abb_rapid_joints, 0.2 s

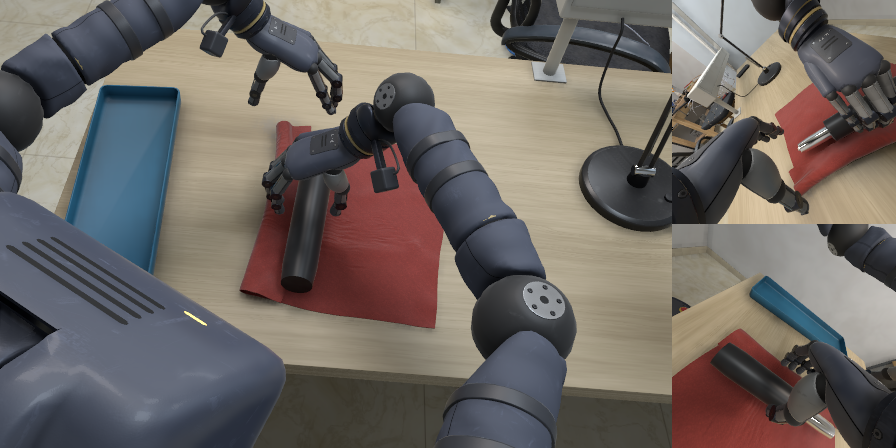R joints 82 -4 -84 49 115 -75 -70, 535 139 65, -1 0 -100, -47 88 1, 64, tips 15 9 125, 21 87 126, 4 90 125, -13 89 122, -27 91 109. L joints 75 41 -63 64 100 -72 -47, 658 248 107, 2 -3 -100, -45 89 -3, 96, tips 15 12 123, 21 -104 125, 4 -106 125, -12 -107 121, -28 -105 102. Torso joints 574. Camera 30 -152 821, 53 26 -81, 52 -85 7
T_ROB_R: MoveAbsJ [81.9,-4.2,-84.1,48.7,114.7,-75.5,-70.5], vmax, fine, tool0;
T_ROB_R: g_MoveTo 64.0;
T_ROB_R: Set_thumb [15.1,9.5,124.7];
T_ROB_R: Set_index [21.1,87.4,125.5];
T_ROB_R: Set_middle [3.9,89.5,125.3];
T_ROB_R: Set_ring [-12.7,89.4,122.0];
T_ROB_R: Set_little [-27.3,90.9,108.6];
T_ROB_L: MoveAbsJ [74.9,41.3,-62.5,63.7,99.6,-72.3,-46.8], vmax, fine, tool0;
T_ROB_L: g_MoveTo 96.0;
T_ROB_L: Set_thumb [15.3,12.1,122.9];
T_ROB_L: Set_index [20.7,-104.5,124.6];
T_ROB_L: Set_middle [3.8,-106.3,125.0];
T_ROB_L: Set_ring [-12.3,-106.8,121.2];
T_ROB_L: Set_little [-28.0,-104.5,102.1];
Set_torso [574.3];

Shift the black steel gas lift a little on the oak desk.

T_ROB_R: MoveAbsJ [79.6,-4.6,-84.4,47.5,113.4,-74.2,-72.1], vmax, fine, tool0;
T_ROB_R: g_MoveTo 67.6;
T_ROB_R: Set_thumb [14.9,5.6,124.6];
T_ROB_R: Set_index [21.1,88.4,125.5];
T_ROB_R: Set_middle [3.8,89.1,125.2];
T_ROB_R: Set_ring [-12.7,90.0,122.0];
T_ROB_R: Set_little [-27.1,90.6,108.7];
T_ROB_L: MoveAbsJ [74.9,41.3,-62.5,63.7,99.6,-72.4,-46.9], vmax, fine, tool0;
T_ROB_L: Set_thumb [15.3,12.0,122.7];
T_ROB_L: Set_index [20.7,-107.0,123.7];
T_ROB_L: Set_middle [3.7,-106.1,125.1];
T_ROB_L: Set_ring [-12.2,-106.6,121.3];
T_ROB_L: Set_little [-28.3,-105.2,101.5];
